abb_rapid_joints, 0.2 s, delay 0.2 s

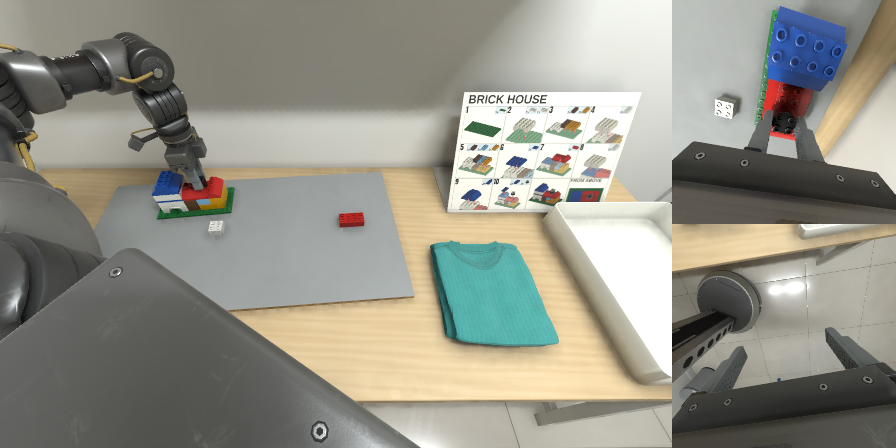R joints 160 65 -135 142 -84 32 121, 313 -409 284, 0 0 -100, 61 -79 0, 110. L joints 110 79 -120 88 -80 4 48, 401 633 96, 0 0 -100, 77 64 0, 30. Torso joints 736. Base. Head 32 51. Camera 114 40 606, 53 33 -78, 53 -85 0
T_ROB_R: MoveAbsJ [159.9,64.8,-134.6,142.4,-83.6,32.2,120.7], vmax, fine, tool0;
T_ROB_R: g_MoveTo 109.7;
T_ROB_L: MoveAbsJ [110.2,78.8,-120.2,87.8,-79.6,4.0,48.2], vmax, fine, tool0;
T_ROB_L: g_MoveTo 30.3;
Set_torso [735.8];
Set_base [0.0,0.0,0.0];
Set_head [32.0,51.1];

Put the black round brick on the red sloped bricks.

T_ROB_R: MoveAbsJ [159.9,64.8,-134.6,142.4,-83.7,32.1,120.7], vmax, fine, tool0;
T_ROB_L: MoveAbsJ [110.5,78.6,-120.1,87.5,-80.4,4.4,48.0], vmax, fine, tool0;
T_ROB_L: g_MoveTo 42.3;
